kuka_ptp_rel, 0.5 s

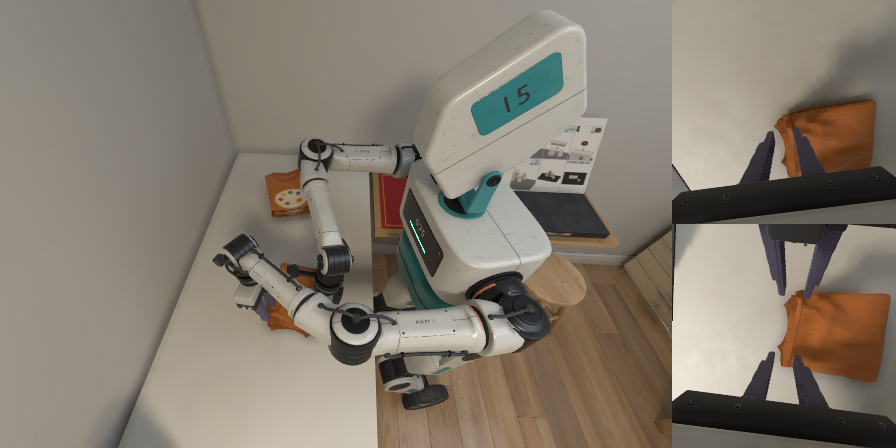R joints 100 6 -99 101 -96 78 119, 418 59 862, 23 6 -97, -37 -92 -15, 34. L joints 95 -1 -98 52 99 -93 -151, 537 9 863, -7 9 -99, -40 -92 -5, 34. Torso joints 288. Base. Camera 434 403 1675, -13 -63 -77, -98 19 1

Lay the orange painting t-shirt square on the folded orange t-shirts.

R: PTP_REL {A1 -1.04, A2 -11.66, A3 -1.28, A4 -19.05, A5 9.37, A6 10.75, A7 -9.59}
R: GRIP(47.3)
L: PTP_REL {A1 -3.20, A2 6.30, A3 4.37, A4 1.95, A5 2.59, A6 4.02, A7 -4.15}
L: GRIP(50.9)
